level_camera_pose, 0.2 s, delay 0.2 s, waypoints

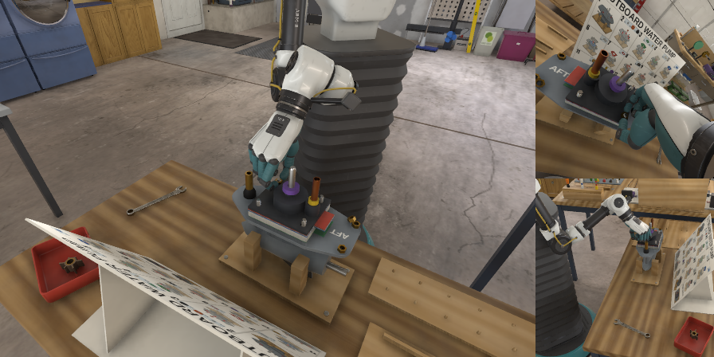R 23 368 463, 0 100 0, -61 0 -79, 6, tips 17 31 107, 18 61 108, 6 44 73, -10 40 65, -21 39 59. Base. Camera 562, 1 61 79, 100 -1 0
R506592366500600500439500421006t500500500i500500500m500500500r500500500l500500500 B500500500

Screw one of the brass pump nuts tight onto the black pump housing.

R506592366500600500453500412000t500505499i501496500m500500501r499500501
